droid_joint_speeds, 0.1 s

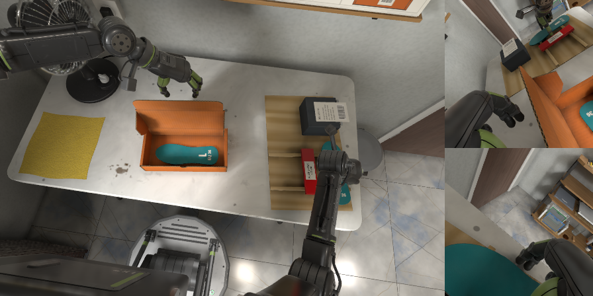R joints 9 34 4 81 -2 -80 77, 438 -551 24, 9 2 -100, 14 -99 -1, 82, tips 15 -2 124, 24 95 125, 6 95 125, -10 41 66, -21 39 59. L joints 96 18 -109 75 119 -42 -33, 539 -23 228, 0 1 -100, -23 97 1, 62, tips 15 -8 124, 24 -86 125, 6 -86 126, -10 -40 66, -21 -40 60. Torso joints 454. Base. Camera 173 -187 809, 35 4 -94, 14 -99 1

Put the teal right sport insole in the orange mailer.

[0.00, 0.00, 0.00, 0.00, 0.00, 0.00, 0.00, 0.37, 0.001, 0.060, 0.000, 0.000, -0.065, 0.000, 0.000, -0.059, 0.000, 0.000, 0.000, 0.000, 0.000, 0.000, 0.000, 0.00, 0.00, 0.00, 0.00, 0.00, 0.00, 0.00, 0.35, 0.000, 0.000, 0.000, 0.000, 0.000, 0.000, 0.000, 0.000, 0.000, 0.000, 0.000, 0.000, 0.000, 0.000, 0.000, 0.000, 0.000, 0.000, 0.00]
